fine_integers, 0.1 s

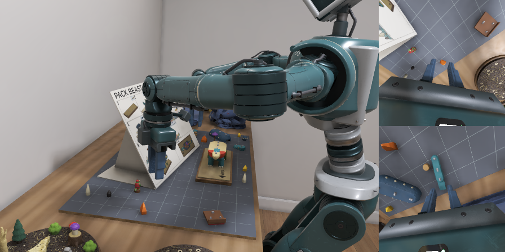R 575 -256 48, -1 0 -100, 100 10 -1, 28. L 358 411 110, 0 -1 -100, -83 56 0, 30. Base. Camera -64 1092 461, 43 -86 -28, -89 -46 7
57472,-25593,4813,-21058,-23242,58,2800,35765,41117,10988,14707,-27680,70,3023,0,0,0

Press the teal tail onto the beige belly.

57462,-25593,4013,-21000,-23381,-33,2800,35766,41116,10990,14706,-27682,69,3023,0,-2,0
